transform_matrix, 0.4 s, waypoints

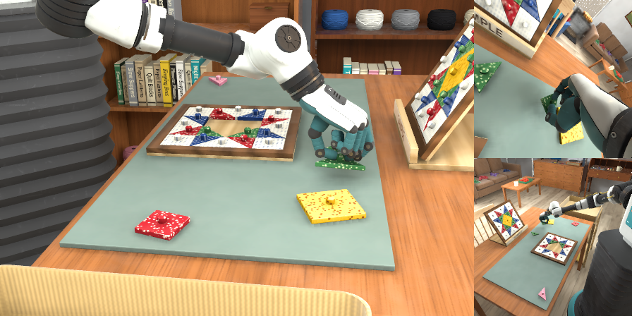R 359 -679 45, 0 0 -100, 68 -73 0, 3, tips 18 33 106, 19 58 108, 7 44 66, -10 41 59, -22 40 53. Base. Camera -206 -1314 414, 46 80 -39, 86 -51 -3
matrix: 0.729 0.684 0.000 0.359 0.684 -0.729 -0.002 -0.679 -0.001 0.001 -1.000 0.045; gripper: 0.003; thumb: 0.018 0.033 0.106; index: 0.019 0.058 0.108; middle: 0.007 0.044 0.066; ring: -0.010 0.041 0.059; little: -0.022 0.040 0.053
base: 0.000 0.000 0.000

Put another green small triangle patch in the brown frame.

matrix: 0.870 0.493 0.002 0.364 0.493 -0.870 -0.003 -0.588 0.000 0.004 -1.000 0.052; gripper: 0.000; thumb: 0.017 0.035 0.106; index: 0.019 0.054 0.106; middle: 0.007 0.044 0.068; little: -0.022 0.040 0.054
